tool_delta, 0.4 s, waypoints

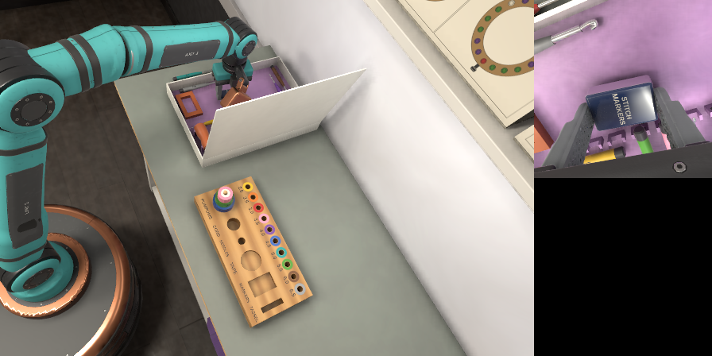R 52 927 789, 0 100 0, 94 0 34, 59. Camera 1743, 16 87 47, 98 -18 0

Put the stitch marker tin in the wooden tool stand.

R473436458494495499490
